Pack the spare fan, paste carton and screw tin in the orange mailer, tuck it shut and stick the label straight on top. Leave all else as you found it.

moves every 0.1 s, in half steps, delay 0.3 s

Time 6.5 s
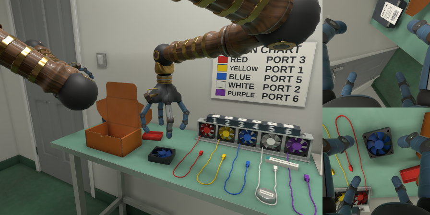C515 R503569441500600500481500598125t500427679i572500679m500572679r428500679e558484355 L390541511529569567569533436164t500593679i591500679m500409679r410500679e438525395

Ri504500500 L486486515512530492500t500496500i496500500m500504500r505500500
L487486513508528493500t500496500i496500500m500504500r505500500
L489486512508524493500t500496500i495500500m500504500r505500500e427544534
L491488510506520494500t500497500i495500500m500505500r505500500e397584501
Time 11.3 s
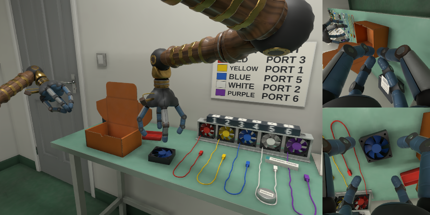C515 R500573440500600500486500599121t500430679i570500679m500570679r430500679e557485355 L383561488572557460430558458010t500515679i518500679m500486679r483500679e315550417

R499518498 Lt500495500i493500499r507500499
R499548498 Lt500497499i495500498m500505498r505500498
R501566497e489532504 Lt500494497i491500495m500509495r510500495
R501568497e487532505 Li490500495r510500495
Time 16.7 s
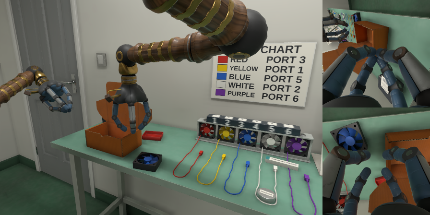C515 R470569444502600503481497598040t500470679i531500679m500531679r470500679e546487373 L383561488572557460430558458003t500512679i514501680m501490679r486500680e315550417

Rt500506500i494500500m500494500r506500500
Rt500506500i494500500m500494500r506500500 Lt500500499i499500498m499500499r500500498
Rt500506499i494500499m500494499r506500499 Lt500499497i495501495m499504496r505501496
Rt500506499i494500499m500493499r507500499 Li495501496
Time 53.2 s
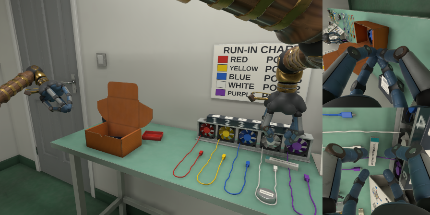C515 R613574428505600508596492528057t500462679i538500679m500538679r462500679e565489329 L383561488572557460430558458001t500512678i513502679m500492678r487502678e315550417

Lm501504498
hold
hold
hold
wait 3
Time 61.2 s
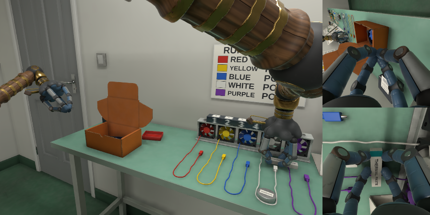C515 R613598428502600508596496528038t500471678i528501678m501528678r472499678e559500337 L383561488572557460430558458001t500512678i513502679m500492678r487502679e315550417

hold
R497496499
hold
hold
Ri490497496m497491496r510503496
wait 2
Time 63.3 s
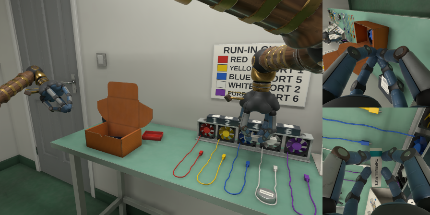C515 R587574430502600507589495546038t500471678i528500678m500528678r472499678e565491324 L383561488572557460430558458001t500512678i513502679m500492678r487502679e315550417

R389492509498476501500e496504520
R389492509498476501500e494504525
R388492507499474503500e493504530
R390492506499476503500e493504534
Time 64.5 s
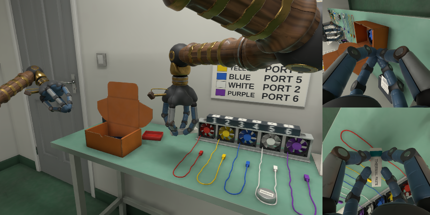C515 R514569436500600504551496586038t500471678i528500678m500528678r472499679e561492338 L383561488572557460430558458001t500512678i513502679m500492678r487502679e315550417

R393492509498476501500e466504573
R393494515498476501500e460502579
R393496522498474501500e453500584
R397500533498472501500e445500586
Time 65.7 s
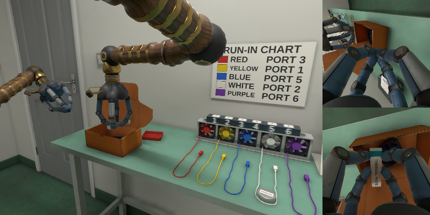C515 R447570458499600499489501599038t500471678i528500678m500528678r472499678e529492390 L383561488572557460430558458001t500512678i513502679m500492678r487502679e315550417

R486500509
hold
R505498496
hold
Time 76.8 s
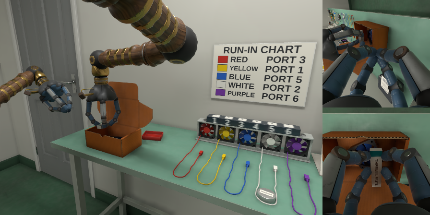C515 R434574469499600499472501596038t500471678i528500678m500529678r472500678e513491402 L383561488572557460430558458001t500512678i513502679m500492678r487502679e316550417

R502536499
R502526499
R501522497t500506497i493496497m496493497r507504497
R502512499t500502499i498498499m498498499r502501499
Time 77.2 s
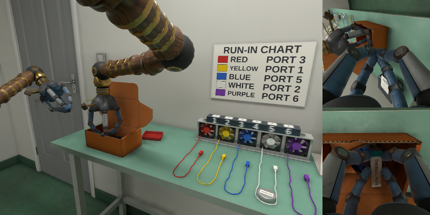C515 R435586470499600498473502596038t500471678i528500678m500529678r472500678e510496401 L383561488572557460430558458001t500512678i513502679m500492678r487502679e315550417

Rt500499500i501500500m500501500r499500500
Rt500499500m500501500r499500500
Rt500498500i502499500m500502500r498501500
Rt500498500i502499500m499502500r498501500
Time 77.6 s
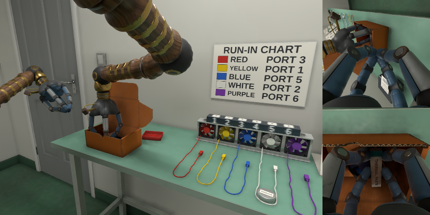C515 R435590470499600498473501596039t500470678i529501678m500529678r471499678e509499400 L383561488572557460430558458001t500512678i513502679m500492678r487502679e315551417

Rt500497500i503499500m499503500r497501500
hold
Rt500500499m500501500r499500500
Rt500500501i502500500m500501500r498500500
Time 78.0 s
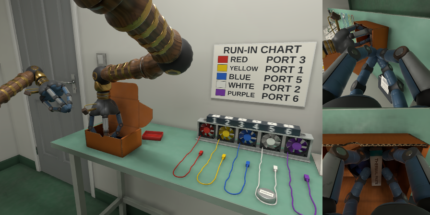C515 R435590470499600498473501596044t500468678i531501678m501532678r469499679e510499400 L383561488572557460430558458001t500512678i513502679m500492678r487502679e315551417

hold
Rt500499500i502500500m500501500
Rt500499500m500501501
Rr499500500
hold
R501498496
R502498495
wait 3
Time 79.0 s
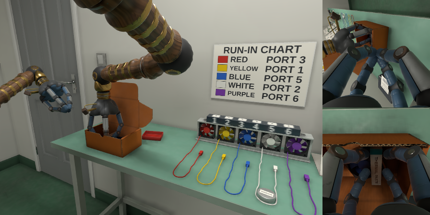C515 R435590470499600498473501596049t500465679i535500679m500535679r465500679e510499400 L383561488572557460430558458001t500512678i513502679m500492678r487502679e315551417

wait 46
R499474496
R499446492t500497500i503500500m500503500r497500500
R511426483t500491500i508500500m500509500r491500500e523464500
R527420474i508500500e538460493
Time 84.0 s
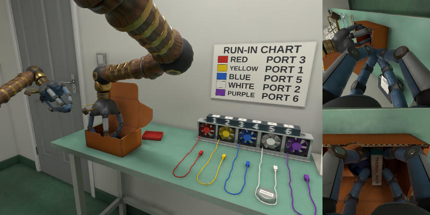C515 R435590469499600498473501596049t500465679i535500679m500535679r465500679e510499400 L383561488572557460430558458001t500512678i513502679m500492678r487502679e315551417

R553442458e558474472
R579472446e572490452
R592486441498502501500e575496442
R591490439498506501500e573498437
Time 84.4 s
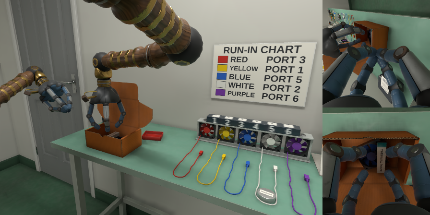C515 R439574466499600499473500596065t500457679i542500678m500542679r458500679e516492399 L383561488572557460430558458001t500512678i513502679m500492678r487502679e315550417

R591492439497510499500e570500432
R591494439497516499500e566502427
R591496439497522499500e563500424
R591498439497526499500e557506419
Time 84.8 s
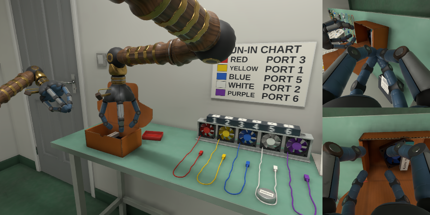C515 R456571455499600500475500597067t500457679i543500679m500543679r456500679e534490386 L383561488572557460430558458001t500512678i513502679m500492678r487502679e315550417

R592500441498532501500e553506414
R592502441500534500500e548506412
R592500441499536498500e544504411
R589500440497536499500e538502413
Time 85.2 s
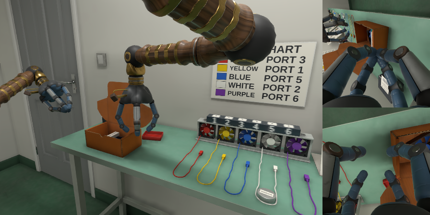C515 R476570442499600499491501600067t500457679i543500679m500543679r456500679e548491368 L383561488572557460430558458001t500512678i513502679m500492678r487502679e315550417

R590500442497534499500e533502411
R590500442499534498500e528502408
R590502442499536498500e524500409
R590502442499536498500e518500411
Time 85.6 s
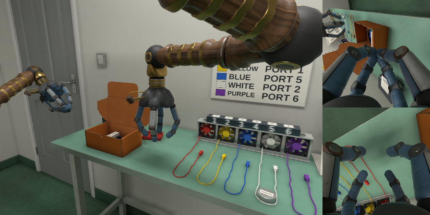C515 R498570428499600499521501598067t500457679i543500679m500543679r456500679e559492347 L383561488572557460430558458001t500512678i513502679m500492678r487502679e315550417

R590500442500534500500e514498411
R590498442500534500500e509496415
R589500440499536498500e504498418
R588500442499536498500e501498422
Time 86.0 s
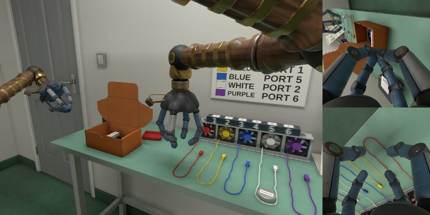C515 R516571417499600500544500590067t500457679i543500679m500543679r456500679e564492325 L383561488572557460430558458001t500512678i513502679m500492678r487502679e315550417

R588502442499534498500e498498427
R589502444499534498500e496498432
R589504444500536500500e491500437
R589506446500536500500e491500442
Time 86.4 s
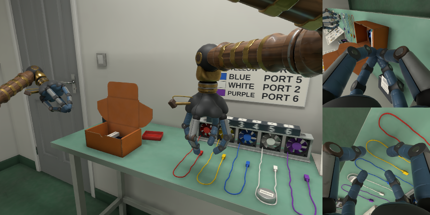C515 R538571403499600500569500573067t500457679i543500679m500543679r456500679e565492305 L383561488572557460430558458001t500512678i513502679m500492678r487502679e315550417

R589506446499536498500e491498448
R590508448499536498500
R590510448499536498500
R585510452499532498500
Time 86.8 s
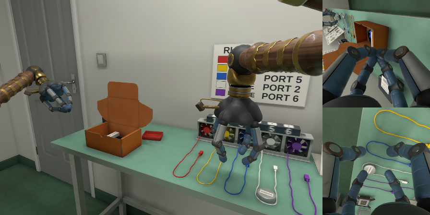C515 R558573391499600500586501551067t500457679i543500679m500543679r456500679e564491289 L383561488572557460430558458001t500512678i513502679m500492678r487502679e315550417

R553504469499520498500e497498484
hold
hold
hold
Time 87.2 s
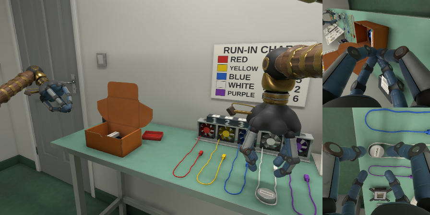C515 R577575381499600500596501528067t500457679i543500679m500543679r456500679e561493279 L383561488572557460430558458001t500512678i513502679m500492678r487502679e315550417

hold
hold
R497498499
R496498499
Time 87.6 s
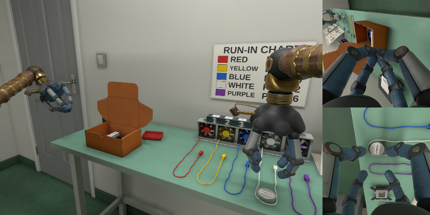C515 R578575380500600500596500527067t500457679i543500679m500543679r456500679e561492278 L383561488572557460430558458001t500512678i513502679m500492678r487502679e315550417

hold
hold
hold
hold
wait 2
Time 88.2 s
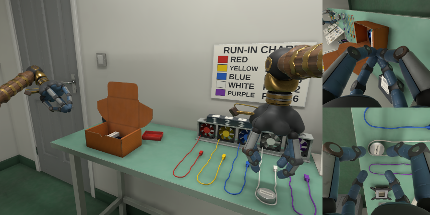C515 R578575380500600500596500527067t500457679i543500679m500543679r456500679e561492278 L383561488572557460430558458001t500512678i513502679m500492678r487502679e315550417

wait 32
R501528497
R503560497
R503572497e489536512
R504566499e491528511
R501558497e493524511
R499548498
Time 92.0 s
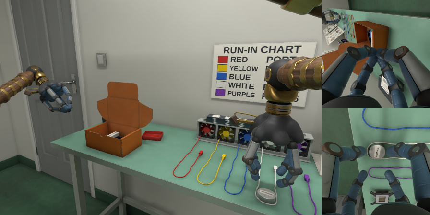C515 R578584380499600500596501527067t500457679i543500679m500543679r456500679e560496279 L383561488572557460430558458001t500512678i513502679m500492678r487502679e315550417

R497536499
R497524499
R497510499
hold
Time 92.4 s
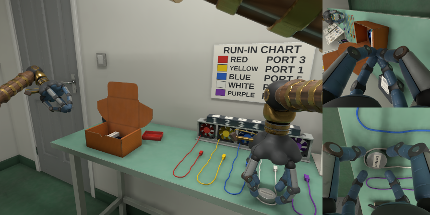C515 R579596380499600500596501527067t500457679i543500679m500543679r456500679e558501281 L383561488572557460430558458001t500512678i513502679m500492678r487502679e315550417

hold
Rt500503500i498500500m500497500r502500500
Rt500505500i496500500m500495500r504500500
Rt500505500i496500500m500495500r504500500
Rt500505500i496500500m500494500r504500500
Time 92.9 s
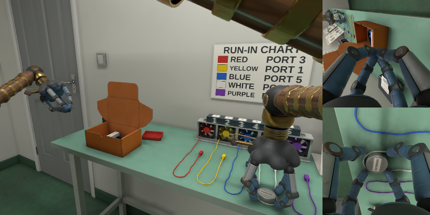C515 R579598380500600500596500527067t500457679i543500679m500543679r456500679e557503281 L383561488572557460430558458001t500512678i513502679m500492678r487502679e315550417

Rt500505500i496500500m500494500r504500500
Rt500505500i496500500m500494500r504500500
Rt500505500i496500500m500494500r504500500
Rt500505500i496500500m500494500r504500500
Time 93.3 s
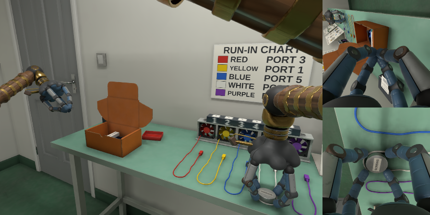C515 R579598380500600500596500527054t500463679i539500679m500537679r461500679e557503281 L383561488572557460430558458001t500512678i513502679m500492678r487502679e315550417

Rt500500499i496500500m500499499r504500500
Rt500499499i495500500r505500500
Ri501500500r505500500
Rt500502499i498500499m500496498r501500499
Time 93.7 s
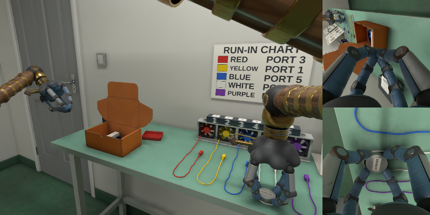C515 R579598380500600500596500527046t500468680i534500679m500533680r466500679e557503281 L383561488572557460430558458001t500512678i513502679m500492678r487502679e315550417

Rt500505498i493500497m500491497r506500497
Rt500508497i488500495m500487495r510500495
hold
Rm500489496r509501496
Ri490500496
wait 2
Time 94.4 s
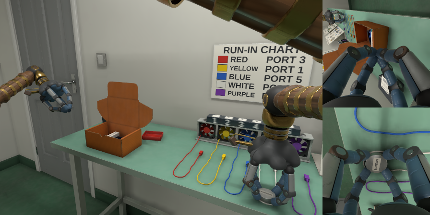C515 R579598380500600500596500527044t500468678i533500679m500532679r469499678e557503281 L383561488572557460430558458001t500512678i513502679m500492678r487502679e315550417

hold
R498466501
R491436503500498500500
R464436519499486498500e516468509
R435452537499476498500e518476528
R418466551499468498500e517486543
R411476556500464500500e516492552
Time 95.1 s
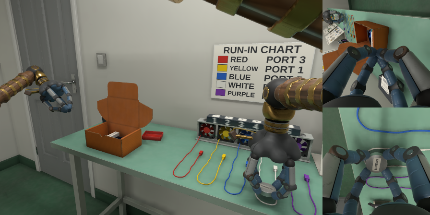C515 R579594380500600500596500527044t500468678i533500679m500532679r469499678e558501280 L384561488572557460430558458001t500512678i513502679m500492678r487502679e315550417

R407480557502464499500e514494559
R407480555502464499500e513494561
R406480553499464498500e511496570
R407480555499464498500e509496577
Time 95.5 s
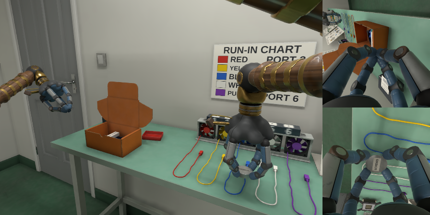C515 R564584389502600500589498546044t500468678i533500679m500532679r469499678e562497288 L383561488572557460430558458001t500512678i513502679m500492678r487502679e315550417

R408480557502464499500e506496580
R408478557502464499500e503494583
R407480555500464500500e499496589
R407480555500464500500e494494595
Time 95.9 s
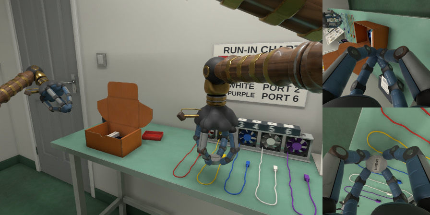C515 R544580402503600501573497568044t500468678i533500679m500532679r469499678e564495302 L383561488572557460430558458001t500512678i513502679m500492678r487502679e315550417

R407480555502464499500e491494596
R407480555501464497500e485494598
R409482555501466497500e479494600
R409482556502468499500e475490600
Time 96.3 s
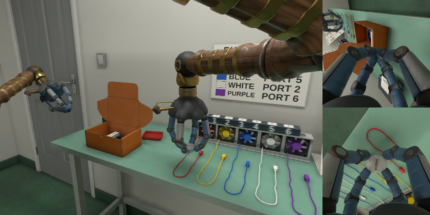C515 R524576415504600502551496586044t500468678i533500679m500532679r469499678e564494322 L383561488572557460430558458001t500512678i513502679m500492678r487502679e315550417

R408488557502468499500
R408490557502470499500
R410496558502472499500i490501496m499488495r508500497e455500596
R411498560502474499500e450496595
